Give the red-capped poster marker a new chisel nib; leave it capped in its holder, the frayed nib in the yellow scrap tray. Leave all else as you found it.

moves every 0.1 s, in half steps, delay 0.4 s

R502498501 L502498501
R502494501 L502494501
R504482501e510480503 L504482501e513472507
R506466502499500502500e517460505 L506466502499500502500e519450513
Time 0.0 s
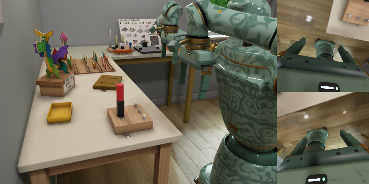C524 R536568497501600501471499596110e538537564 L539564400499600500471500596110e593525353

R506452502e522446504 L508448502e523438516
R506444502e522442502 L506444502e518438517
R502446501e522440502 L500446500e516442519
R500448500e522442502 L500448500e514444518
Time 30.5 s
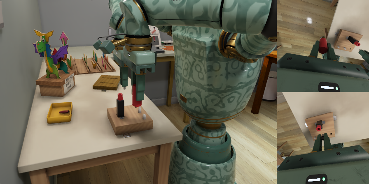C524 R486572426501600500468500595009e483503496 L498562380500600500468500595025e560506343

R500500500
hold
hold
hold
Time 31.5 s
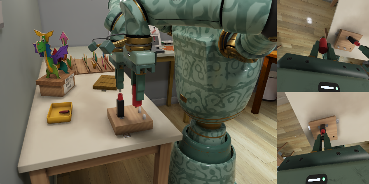C524 R483574422500600500468500595009e484504494 L498562380500600500468500595025e560506343

hold
hold
hold
R500508500
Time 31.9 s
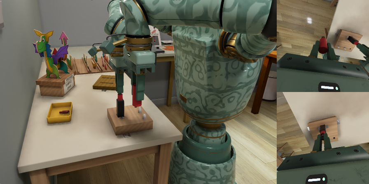C524 R483577422500600500468500595009e483507493 L498562380500600500468500595025e560506343

R500514500
R500520500
R500524500
R500526500
hold
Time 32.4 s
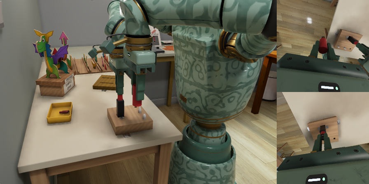C524 R483578422500600500468500595009e483507493 L498562380500600500468500595025e560506343

hold
R502516501
R502506501
R502502501
R502498501
hold
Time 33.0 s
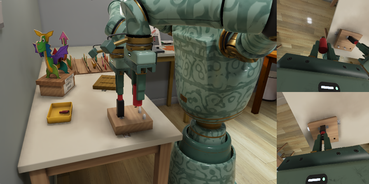C524 R483578422500600500468500595009e483508493 L498562380500600500468500595025e560506343

hold
R500498500500500500521
hold
R502498501
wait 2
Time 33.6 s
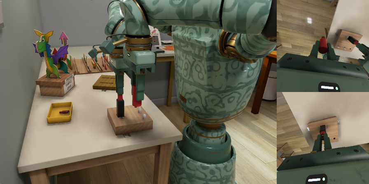C524 R483578422500600500468500595009e483507493 L498562380500600500468500595025e560506343

hold
R500484500
R502468501
R500456507
R496458517 L501498503
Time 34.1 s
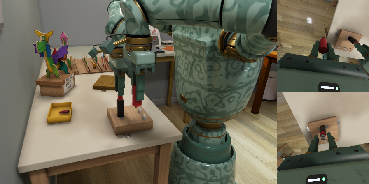C524 R483578422500600500468500595030e483507493 L498562380500600500468500595025e560506343

R487466539 L495498516
R479478563 L488498533
R472488584 L481498559
R469496592500500500540 L475498579
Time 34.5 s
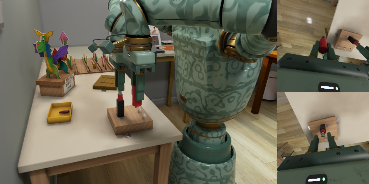C524 R483572423500600500468500595030e484504494 L498562380500600500468500595025e560506343

R469500597500500500540 L469498592
R469500597502500501540 L468498598
R469500592502500501540 L468498598
R471500586501500498532 L470500595
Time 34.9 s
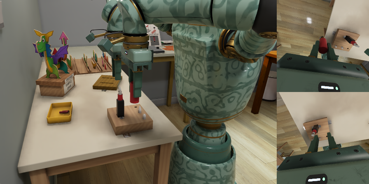C524 R479567435500600500468500595030e480499506 L495562387500600500468500595025e555504346

R477500569501500498500 L472504589
R486498548 L476508575
R494498525 L484520547
L493532522
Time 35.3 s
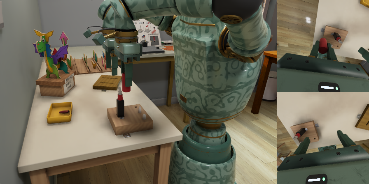C524 R472567454500600499468500595108e477498525 L489561407501600500468501595025e541498357

L498540506
L500538500
L501524498
hold
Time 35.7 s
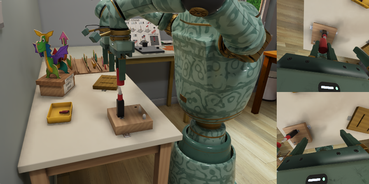C524 R469567465500600499468501595110e477498536 L484564422501600500468500595025e530497367

L502500501
L502500501
hold
hold
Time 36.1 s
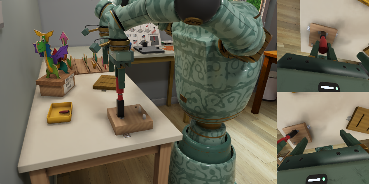C524 R469567465500600500468500595110e477498536 L483571423500600500468500595025e528501367

hold
L500502500
L500506500
L500512500
L502514501
hold
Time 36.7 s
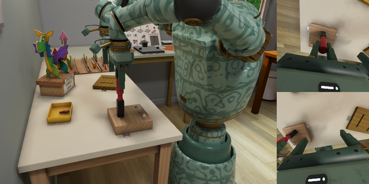C524 R469567465500600500468500595110e477498536 L483571423500600500468500595025e528501367

L503502499
hold
hold
L500508500
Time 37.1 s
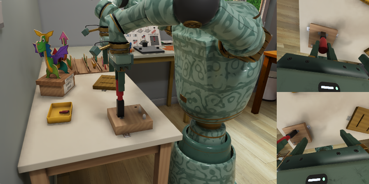C524 R469567465500600500468500595110e477498536 L483574423500600500468500595025e527503367

L501516503
L502518501
L500512500
L500506500
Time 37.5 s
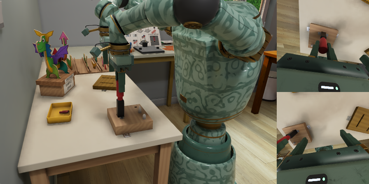C524 R469567465500600500468500595110e477498536 L483574423500600500468500595025e527503367

hold
hold
L502508501
L502514501
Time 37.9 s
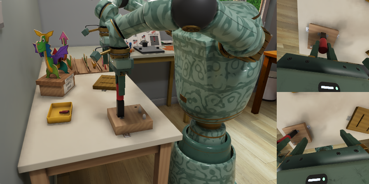C524 R469567465500600500468500595110e477498536 L483577423500600500468500595025e526505367

L503520499
L500524500500500500500
L500524500
hold
hold
